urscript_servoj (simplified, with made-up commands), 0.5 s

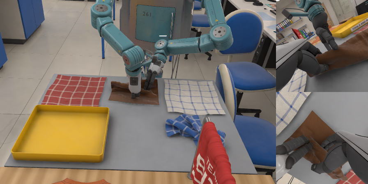R joints 81 3 -95 48 94 -89 41, 457 -44 46, -82 -6 -57, 57 4 -82, 53, tips 15 13 124, 21 82 125, 4 80 125. L joints 71 18 -116 113 -11 -88 125, 446 4 37, 42 -23 -88, -91 -6 -42, 1, tips 14 -36 124, 21 -56 126, 5 -48 124. Torso joints 308. Base. Camera 1446 62 685, -82 -8 -56, -13 99 5
right: servoj([1.4134, 0.0511, -1.6606, 0.8360, 1.6402, -1.5448, 0.7111])
right: rq_move(113)
right: set_thumb([0.015, 0.013, 0.124])
right: set_index([0.021, 0.082, 0.125])
right: set_middle([0.004, 0.080, 0.125])
left: servoj([1.2336, 0.3227, -2.0221, 1.9692, -0.1932, -1.5394, 2.1780])
left: rq_move(253)
left: set_thumb([0.014, -0.036, 0.124])
left: set_index([0.021, -0.056, 0.126])
left: set_middle([0.005, -0.048, 0.124])
set_torso([0.308])
set_base([0.000, 0.000, 0.0000])

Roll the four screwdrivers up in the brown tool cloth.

right: servoj([1.4398, 0.0455, -1.6502, 0.8140, 1.6206, -1.5318, 0.6955])
right: rq_move(115)
right: set_index([0.021, 0.080, 0.125])
left: rq_move(255)
left: set_thumb([0.016, -0.043, 0.122])
left: set_index([0.020, -0.050, 0.124])
left: set_middle([0.004, -0.048, 0.124])
